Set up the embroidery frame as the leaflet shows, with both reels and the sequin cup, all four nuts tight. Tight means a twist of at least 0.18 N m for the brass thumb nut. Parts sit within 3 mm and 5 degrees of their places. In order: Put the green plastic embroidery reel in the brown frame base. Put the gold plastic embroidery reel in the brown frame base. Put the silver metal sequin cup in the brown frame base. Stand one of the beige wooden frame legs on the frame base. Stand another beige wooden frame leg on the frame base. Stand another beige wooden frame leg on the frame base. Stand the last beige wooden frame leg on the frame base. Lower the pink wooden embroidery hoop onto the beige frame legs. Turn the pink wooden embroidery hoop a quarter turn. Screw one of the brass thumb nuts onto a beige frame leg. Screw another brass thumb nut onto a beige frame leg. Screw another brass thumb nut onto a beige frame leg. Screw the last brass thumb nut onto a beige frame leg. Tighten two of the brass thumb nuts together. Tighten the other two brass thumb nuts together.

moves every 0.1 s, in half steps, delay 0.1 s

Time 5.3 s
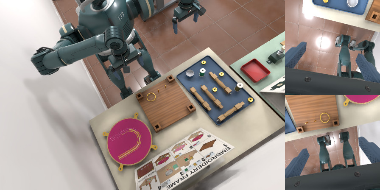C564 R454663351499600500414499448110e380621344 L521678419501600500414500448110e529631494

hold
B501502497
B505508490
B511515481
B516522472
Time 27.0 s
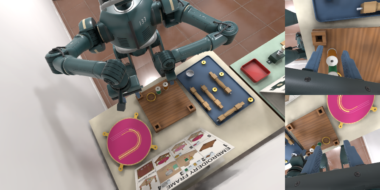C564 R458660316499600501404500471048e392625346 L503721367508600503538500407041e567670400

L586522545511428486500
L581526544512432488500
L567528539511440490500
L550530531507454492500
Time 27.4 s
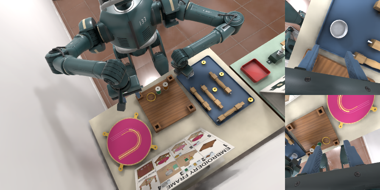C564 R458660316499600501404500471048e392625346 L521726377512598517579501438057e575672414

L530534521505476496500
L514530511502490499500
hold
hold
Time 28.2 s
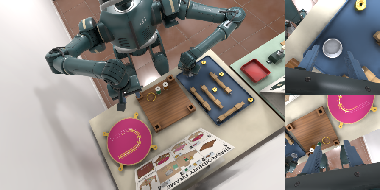C564 R458660316499600501404500471048e392625346 L527734381511597521588500453057e577674419

L503536507e499506503
L502520504
hold
hold
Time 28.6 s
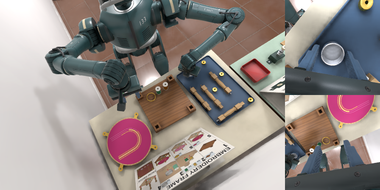C564 R458660316499600501404500471048e392625346 L528739383511597521588500453057e577675420

L500500500
L500500500500500500460
L500500500502500499460
L500500500502500499460
L500500500500500500460
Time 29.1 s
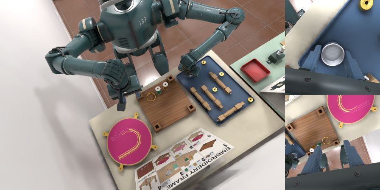C564 R458660316499600501404500471048e392625346 L528739383512597522588500453045e577675419

L500500500498500501490
L500500500500500500490
L500500500500500500490
hold
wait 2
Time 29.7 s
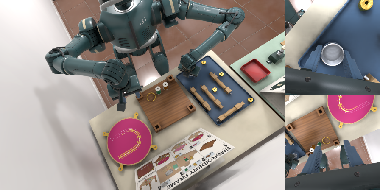C564 R458660316499600501404500471048e392625346 L528739383511597522588500453045e577675420

hold
L500468500
L495436504502502504500
L475418517508504512500
L451420523514506520500
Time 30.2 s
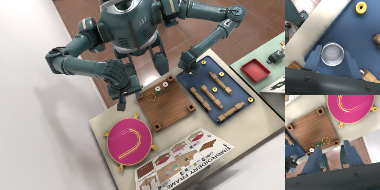C564 R458660316499600501404500471048e392625346 L525728384508597523587505452045e577672420

L427446491514508520500
L411474452510510515500
L404488428502510504500e437496382
L406490423493510490500e423484380
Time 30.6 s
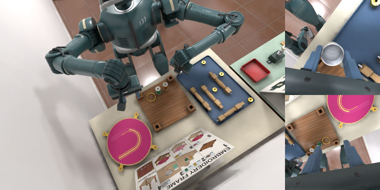C564 R458660316499600501404499471048e392625346 L507720376500596530583517446045e569670402

L409488421483508477500e405458384
L412488422477508471500e390436395
L409490421475510470500e374426407
L407494422478510473500e369444425
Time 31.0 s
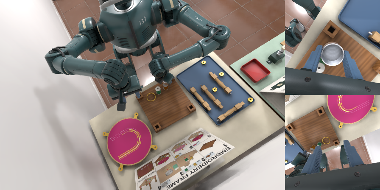C564 R458660316499600501404499471048e392625346 L487717360520597516580493440045e545659379

L406498423483510484500
L404506428493510495500
L412518440503510507500
L427530459512508516500
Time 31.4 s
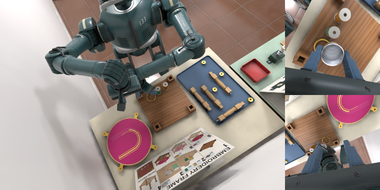C564 R458660316499600501404500471048e392625346 L467718345527596510574486435045e520657369

L478536495514506520500
L525538528512506516500
L534542530507504510500
L519542517
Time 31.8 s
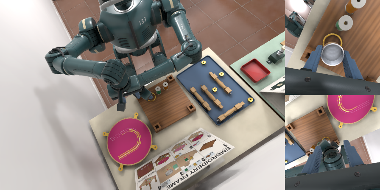C564 R458660317499600500404499471048e392625346 L467726347517597517573500431045e525664370

L507526505
hold
hold
L502512499
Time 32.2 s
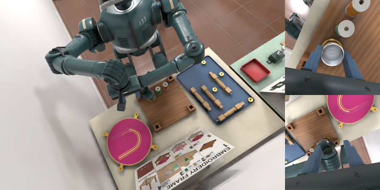C564 R458660316499600501404500471048e392625346 L468730348517597517573500431045e526666370

L501524497503500501500
L502526499
L500520500
L500514500
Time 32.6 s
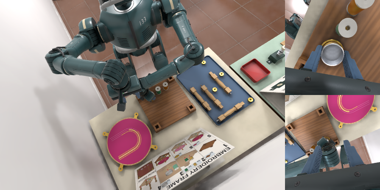C564 R458660316499600501404500471048e392625346 L468735348516597518573501431045e525669370

L500510500
L500506500
hold
hold
L500500500
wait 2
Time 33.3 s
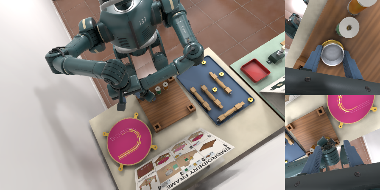C564 R458660316499600501404500471048e392625346 L468736348516597518573501431045e525669370

hold
L500500500500500500512
hold
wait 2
L499488498
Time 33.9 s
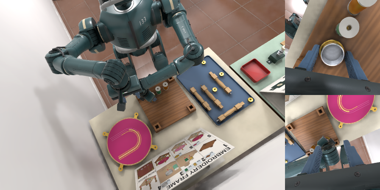C564 R458660316499600501404500471048e392625346 L468736348516597518573501431057e525669370

L496460495500502500500
L505436496501516497500
L536428501502544495500
L567436510504566494478
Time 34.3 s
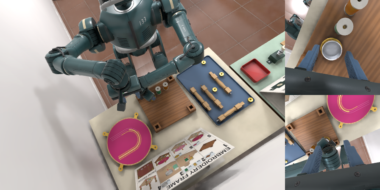C564 R458660316499600501404500471048e392625346 L469726347519597517566500425057e527662370

L591462519504576494500
L602484522503582492500
L604494523503582492500
L602498524503582492500
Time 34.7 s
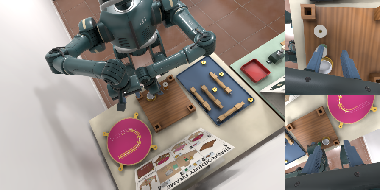C564 R458660316499600501404500471048e392625346 L489718351530595503513499401035e544657378

L601500525500582491500
L600500523498582492500
L599502521498582492500
L591510519497578493500
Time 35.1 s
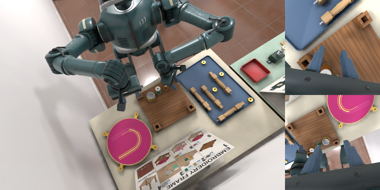C564 R458660316499600501404500471048e392625346 L511718356531593483453499412035e565656397

L579526513497570493500
L561538506497554495500
L533546500499530498500e523518549
L513540494500512500500
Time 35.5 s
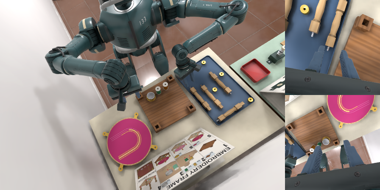C564 R458660317499600501404500471048e392625346 L527725359524591467419500442035e576660417

L504522494
hold
hold
L504518494
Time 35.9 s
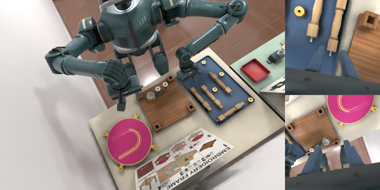C564 R458660316499600501404500471048e392625346 L528729358523592467417500444035e576661417

L507538488499500498500
L510542484
L509534487
L505522493
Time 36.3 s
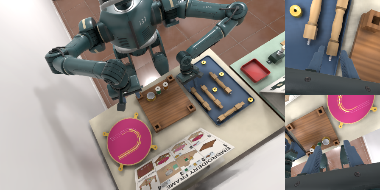C564 R458660316499600501404500471048e392625346 L530736355524591466417501444035e575665415

L503512496
hold
hold
L500500500500500500465
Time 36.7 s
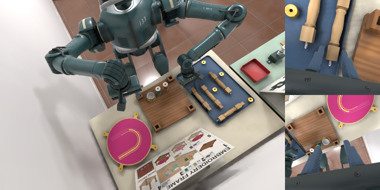C564 R458660316499600501404500471048e392625346 L530738354524591466417501444035e575666414

hold
hold
hold
hold
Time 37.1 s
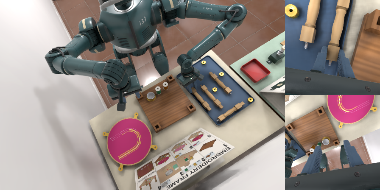C564 R458660316499600501404500471048e392625346 L530738354524591466417501444023e575666414

hold
L499468498
L498434496504496503500
L496408497514482511500
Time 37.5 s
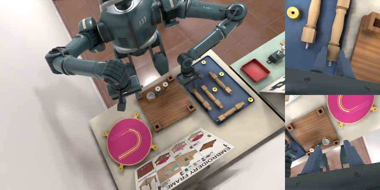C564 R458660316499600501404500471048e392625346 L530732354523592468418500443023e575663415

L494396501526466521500
L490390503534456530500e488448488
L485388501538450537500
L470390488535446545500
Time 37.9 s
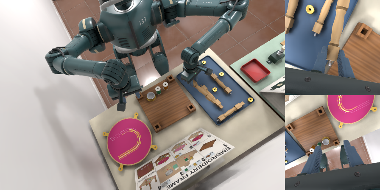C564 R458660316499600501404500471048e392625346 L528708354507600494439500421023e573653413

L455400471530444550500
L437424446525446552500
L419452428519446553500
L410476414513446556500e475518452
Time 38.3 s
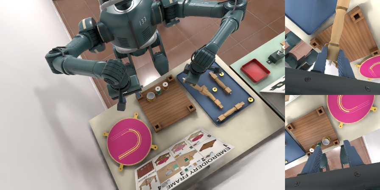C564 R458660316499600500404499471048e392625346 L514691344467594509475500403023e568651404

L409488406507444556500e479524461
L410494404501444557500
L409494402494444558500
L412492400488446559500
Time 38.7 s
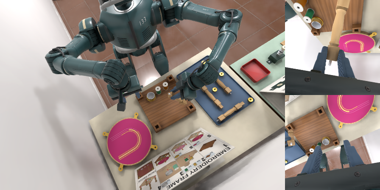C564 R458660316499600501404500471048e392625346 L495688323431571489516501401023e564658396

L420492403484448554500
L431496416485456543500
L442504430486468531500
L462518452490482516500
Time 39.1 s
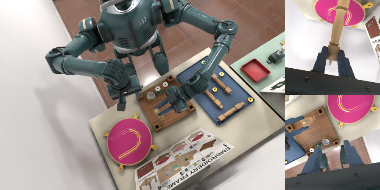C564 R458660316499600501404500471048e392625346 L480688305420544460546501411023e561668392

L481530474495492507500e487518486
L491522491
L497510499
hold
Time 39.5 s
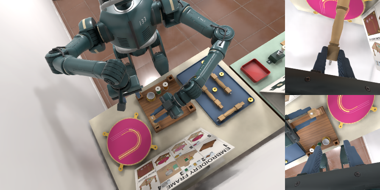C564 R458660316499600501404500471048e392625346 L478692301420541456549501413023e559670390

hold
L500512500499500498500
L500522500
L500524500
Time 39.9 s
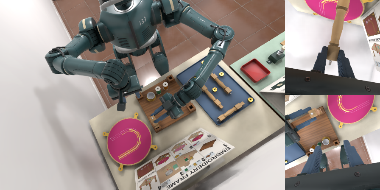C564 R458660316499600501404500471048e392625346 L478694301421541456549500413023e559672390

L502518499
L500520500
L500526500
L500526500
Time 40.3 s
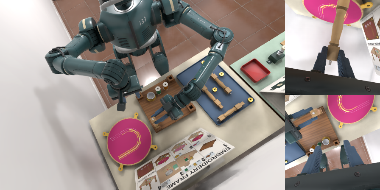C564 R458660316499600501404500471048e392625346 L478699301421542456549500413023e559675390

L500520500
L500512500
hold
hold
L500500500500500500500
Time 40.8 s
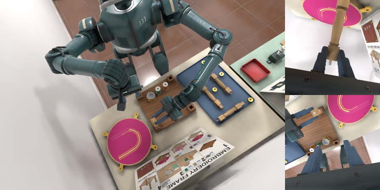C564 R458660316499600501404500471048e392625346 L478701301420541455549500413023e559676390

hold
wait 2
L499500498500500500512
hold
L500500500
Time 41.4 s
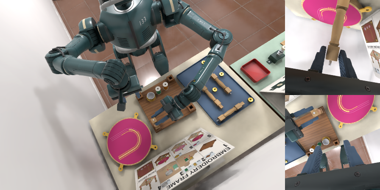C564 R458660316499600501404500471048e392625346 L478701301420541455549500413035e558676390

hold
L503500501
L518484509502500499500
L539466521501498497500
L573466532507484488500
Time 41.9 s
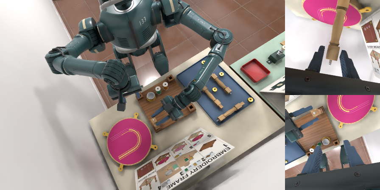C564 R458660316499600501404500471048e392625346 L480699302421542455549500413035e562674393

L601486540518468473507
L617508541527454465500
L624532541536446460500
L628544541544440461500
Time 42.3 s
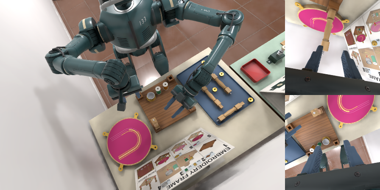C564 R458660317499600501404500471048e392625346 L502697311444563445570500429042e570654407

L627546543547438464500e497434526
L627546548551438471500e490448511
L626544551555438476500
L621542553558440481500
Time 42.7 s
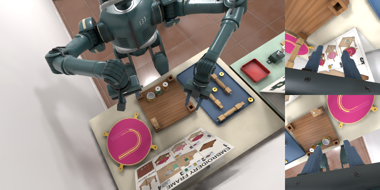C564 R458660316499600501404500471048e392625346 L529707321484589457595501467042e569643411

L616542553558440488500
L613540555558438497500e494522474
L609538557559438503500
L605538556558440510500
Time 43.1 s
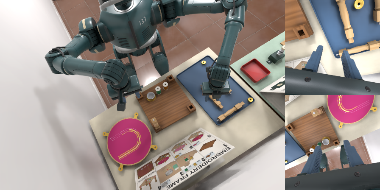C564 R458660316499600501404500471048e392625346 L554716333500600496599501513042e568646406

L598536553554442516500
L587536547544452519500
L571536542532464516500
L545538534520478508500
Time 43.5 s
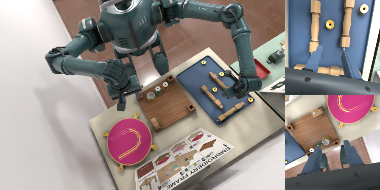C564 R458660316499600500404500471048e392625346 L574723345482594529586501550042e566656399

L518540524508490503500
L504528513503498501500
hold
hold
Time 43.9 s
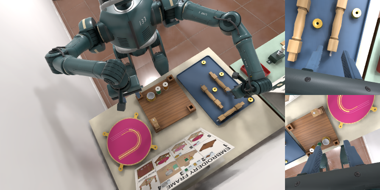C564 R458660316499600501404500471048e392625346 L578730349477591534582500557042e566660399

hold
L496520506
L490540511499500503500
L489546514
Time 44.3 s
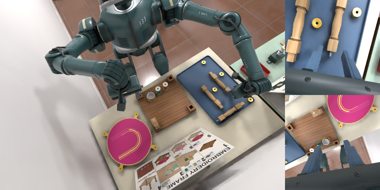C564 R458660316499600501404500471048e392625346 L578733350477591533583500556042e567662400

L490538511e510522511
L493524508
L498512505
hold
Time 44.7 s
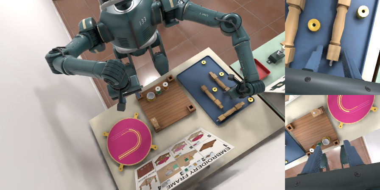C564 R458660316499600501404500471048e392625346 L576740352476591533583501556042e568665402

hold
L500500500500500500460
L500500500500500500460
L500500500500500500462
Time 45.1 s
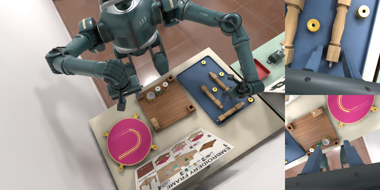C564 R458660316499600501404500471048e392625346 L576740353476591533583501556033e568665402

hold
hold
hold
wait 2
L498466501
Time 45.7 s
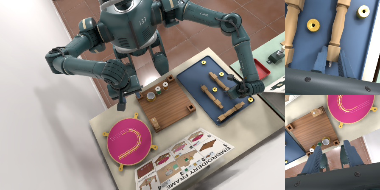C564 R458660316499600501404500471048e392625346 L576740353476591533583501556023e568665402

L497430499499502498500
L503400492496506495500
L507388486492512493500
L513382476484520490500
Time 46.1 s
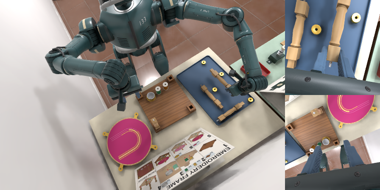C564 R458660316499600501404500471048e392625346 L576724351479593531584500554023e570655405

L517382470478526486500
L509382467475530485500
L492386464472532487500e492442521
L456408463467532491500
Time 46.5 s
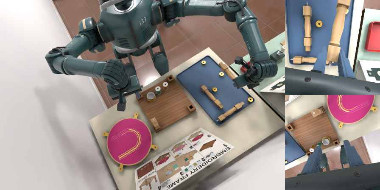C564 R458660316499600501404500471048e392625346 L578698345494598518593499536023e569643409

L420432463464534495500
L395464466463534498500
L382486466464534499500
L374498469463534502500
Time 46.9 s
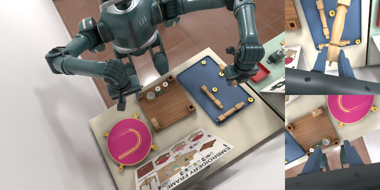C564 R458660316499600501404500471048e392625346 L560686337500600491599501511023e570639415

L372500473463536506500e506500513
L371500480462536509500e505502511
L370500487464536513500e504508505
L368498492465536515500e504510498
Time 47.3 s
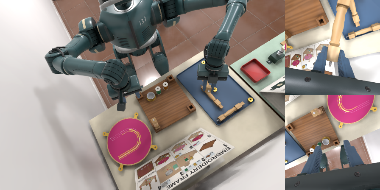C564 R458660316499600501404500471048e392625346 L533685331491593465599503484023e571639417

L366498498466536516500e501510493
L367498504464538517500e499512489
L367498510467538518500e499514485
L367496519468540522500e496516478
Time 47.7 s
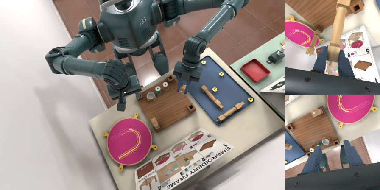C564 R458660316499600501404500471048e392625346 L504684331470579447590505456023e571641415

L366494526468540522500e493518472
L370494533471542523500e492520469
L371496542472542525500e486522462
L378498547474542524500
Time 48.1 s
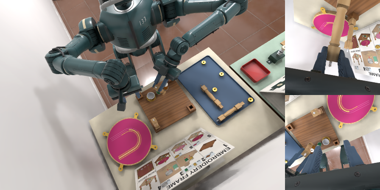C564 R458660316499600501404500471048e392625346 L476683337443559444572504431023e569645408

L386502550476540520500
L405516539484530517500
L426532526490518511500
L458542514496510506500
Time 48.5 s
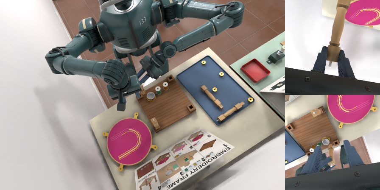C564 R458660316499600501404500471048e392625346 L453685346423543453552500415023e564656397

L485542505499504503500e495546485
L498528501e500526496
Le500506500
hold
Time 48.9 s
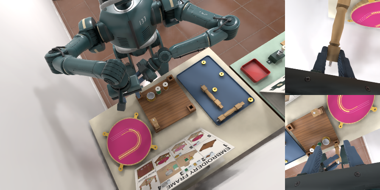C564 R458660316499600501404500471048e392625346 L449692347421541454550499413023e563662395

L500500500
L500500500
L500510500
L501520497501500502500
